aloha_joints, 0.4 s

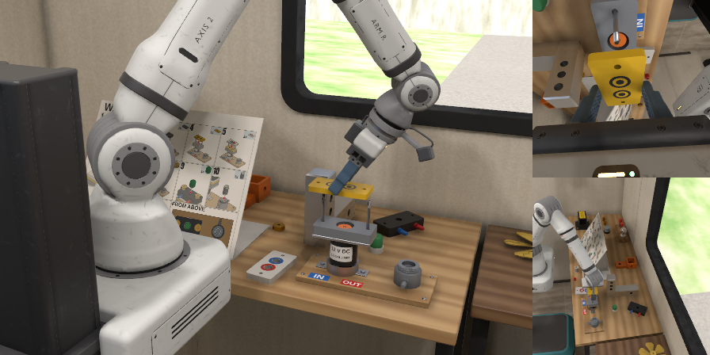R joints 44 28 114 23 66 -151, 399 -215 190, -3 53 -85, -100 -4 1, 55. Torso joints 597. Base. Camera -619 -543 566, 85 40 -33, 43 -90 1
[0.767, 0.481, 1.983, 0.409, 1.144, -2.634, 0.50, 0.597, 0.000, 0.000, 0.000]

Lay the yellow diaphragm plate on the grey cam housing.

[0.782, 0.496, 1.964, 0.402, 1.150, -2.642, 0.40, 0.597, 0.000, 0.000, 0.000]
